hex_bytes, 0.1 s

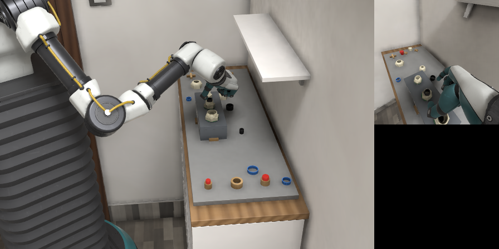R 66 672 1224, -27 89 36, 79 -1 61, 41, tips 15 9 118, 15 86 123, 7 43 74, -10 40 66, -21 39 59. Base. Camera 796, -2 54 84, 100 3 0

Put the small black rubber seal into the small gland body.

7A98187E780B7917D2BB18058407F97FF7E2804800800800800800800800800800800800800
